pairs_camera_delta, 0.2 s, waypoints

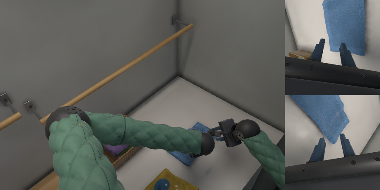R 348 181 1124, -26 21 94, -30 -95 13, 37. L 199 220 1106, -12 19 98, 32 94 -14, 38. Base. Camera 1037, -10 -71 -70

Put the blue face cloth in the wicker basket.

R: position x=-3 y=-3 z=-7 rotation rx=-3.6 ry=+4.9 rz=+4.1 grip=+2 | L: position x=-8 y=-14 z=+7 rotation rx=-3.1 ry=+6.2 rz=+3.6 grip=+2
